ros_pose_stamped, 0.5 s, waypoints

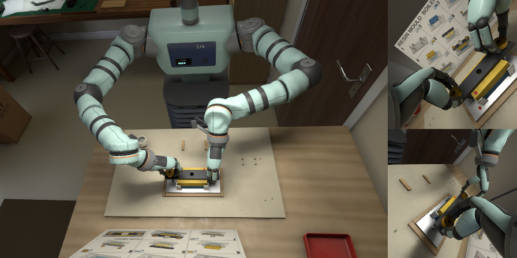R 571 -72 979, 0 -1 -100, -9 100 -1, 22, tips 12 22 104, 20 57 105, 5 56 105. L 567 70 980, -1 0 -100, -100 8 1, 22, tips 13 -24 104, 20 -58 105, 5 -60 105. Base. Camera 907 63 1683, -59 -7 -81, -2 100 -7
right_pose: {position: {x: 0.5708, y: -0.0717, z: 0.9788}, orientation: {x: 0.046, y: -0.999, z: 0.004, w: 0.001}}
right_gripper: {position: 0.0217}
right_thumb: {thumb_x: 0.0119, thumb_y: 0.0222, thumb_z: 0.1044}
right_index: {index_x: 0.0202, index_y: 0.0573, index_z: 0.1054}
right_middle: {middle_x: 0.0053, middle_y: 0.0559, middle_z: 0.1052}
left_pose: {position: {x: 0.5674, y: 0.0703, z: 0.9797}, orientation: {x: 0.677, y: -0.736, z: -0.004, w: 0.003}}
left_gripper: {position: 0.0218}
left_thumb: {thumb_x: 0.0130, thumb_y: -0.0244, thumb_z: 0.1042}
left_index: {index_x: 0.0200, index_y: -0.0577, index_z: 0.1053}
left_middle: {middle_x: 0.0053, middle_y: -0.0599, middle_z: 0.1052}
base: {forward: 0.0000, left: 0.0000, turn_left: 0.000}

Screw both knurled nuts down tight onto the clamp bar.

right_pose: {position: {x: 0.5688, y: -0.0718, z: 0.9788}, orientation: {x: -0.480, y: -0.877, z: 0.005, w: 0.002}}
right_gripper: {position: 0.0046}
right_thumb: {thumb_x: 0.0160, thumb_y: 0.0482, thumb_z: 0.0941}
right_index: {index_x: 0.0178, index_y: 0.0418, index_z: 0.1011}
right_middle: {middle_x: 0.0047, middle_y: 0.0431, middle_z: 0.1005}
left_pose: {position: {x: 0.5673, y: 0.0723, z: 0.9797}, orientation: {x: 0.198, y: -0.980, z: -0.003, w: 0.001}}
left_gripper: {position: 0.0024}
left_thumb: {thumb_x: 0.0167, thumb_y: -0.0572, thumb_z: 0.0866}
left_index: {index_x: 0.0178, index_y: -0.0389, index_z: 0.0989}
left_middle: {middle_x: 0.0050, middle_y: -0.0410, middle_z: 0.0969}
base: {forward: 0.0001, left: 0.0000, turn_left: 0.000}
